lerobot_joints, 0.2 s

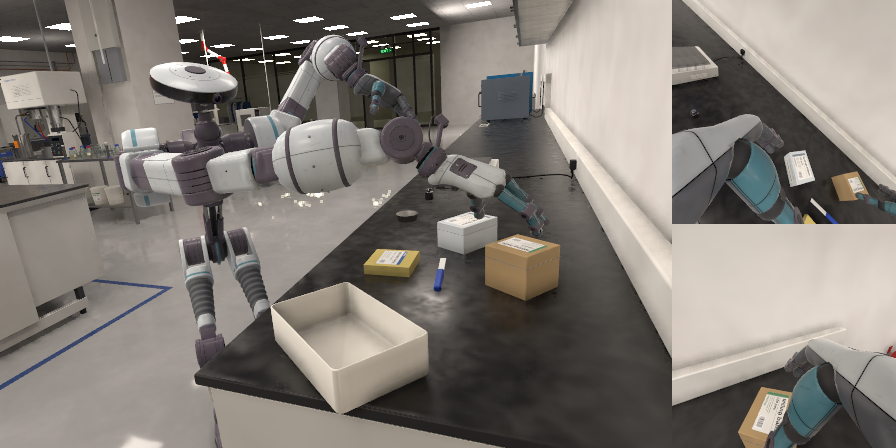R joints 126 -13 -82 45 -111 46 -111, 919 450 1005, -3 59 -81, 99 12 5, 119, tips 21 -14 152, 30 130 154, 6 130 155. L joints 80 145 -24 142 -80 55 -31, 457 479 1190, 76 -20 -61, 7 -92 39, 119, tips 21 13 152, 30 -130 154, 6 -130 154. Torso joints 298. Camera 1565 -160 1260, -90 35 -28, 39 92 -9
{"right_j1.pos": 126.5, "right_j2.pos": -13.4, "right_j3.pos": -81.9, "right_j4.pos": 45.1, "right_j5.pos": -111.1, "right_j6.pos": 46.2, "right_j7.pos": -111.2, "right_grip.pos": 100, "right_thumb_x.pos": 21.3, "right_thumb_y.pos": -13.6, "right_thumb_z.pos": 151.9, "right_index_x.pos": 29.9, "right_index_y.pos": 129.6, "right_index_z.pos": 153.6, "right_middle_x.pos": 5.8, "right_middle_y.pos": 130.3, "right_middle_z.pos": 154.5, "left_j1.pos": 79.8, "left_j2.pos": 145.3, "left_j3.pos": -23.6, "left_j4.pos": 141.7, "left_j5.pos": -80.5, "left_j6.pos": 55.3, "left_j7.pos": -30.6, "left_grip.pos": 100, "left_thumb_x.pos": 21.3, "left_thumb_y.pos": 13.5, "left_thumb_z.pos": 151.9, "left_index_x.pos": 29.9, "left_index_y.pos": -129.6, "left_index_z.pos": 153.6, "left_middle_x.pos": 5.8, "left_middle_y.pos": -130.1, "left_middle_z.pos": 154.5, "t1.pos": 298.4}

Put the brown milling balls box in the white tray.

{"right_j1.pos": 127.4, "right_j2.pos": -15.1, "right_j3.pos": -83.4, "right_j4.pos": 43.1, "right_j5.pos": -111.5, "right_j6.pos": 45.3, "right_j7.pos": -111.3, "right_grip.pos": 100, "right_thumb_x.pos": 21.2, "right_thumb_y.pos": -13.5, "right_thumb_z.pos": 151.9, "right_index_x.pos": 30.0, "right_index_y.pos": 129.5, "right_index_z.pos": 153.6, "right_middle_x.pos": 5.7, "right_middle_y.pos": 130.2, "right_middle_z.pos": 154.5, "left_j1.pos": 79.8, "left_j2.pos": 145.3, "left_j3.pos": -23.6, "left_j4.pos": 141.7, "left_j5.pos": -80.3, "left_j6.pos": 55.3, "left_j7.pos": -30.7, "left_grip.pos": 100, "left_thumb_x.pos": 21.3, "left_thumb_y.pos": 13.5, "left_thumb_z.pos": 151.9, "left_index_x.pos": 29.9, "left_index_y.pos": -129.5, "left_index_z.pos": 153.6, "left_middle_x.pos": 5.8, "left_middle_y.pos": -130.1, "left_middle_z.pos": 154.5, "t1.pos": 297.9}
